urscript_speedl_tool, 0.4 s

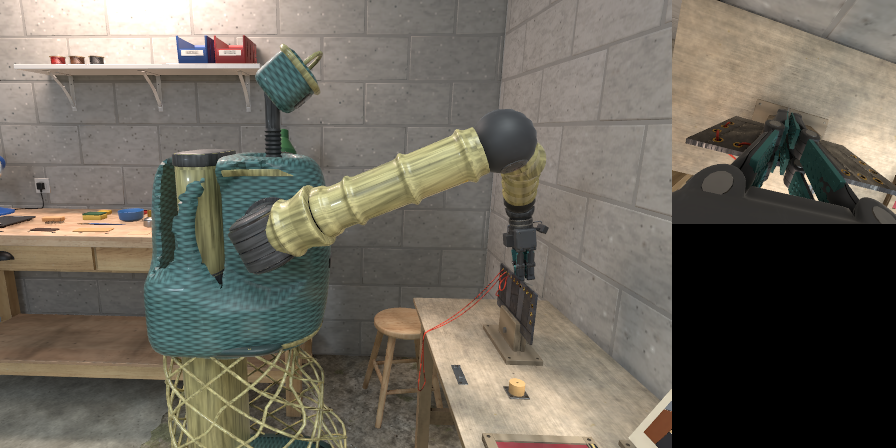R 558 413 1192, 16 99 0, -4 0 -100, 3. Base. Camera 1326, 0 22 98, 100 0 0

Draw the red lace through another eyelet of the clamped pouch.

speedl(in_tool([0.121, 0.037, 0.012, -0.22, 0.61, 0.59]), a=5)
rq_move(255)
set_base([0.000, 0.000, 0.000])
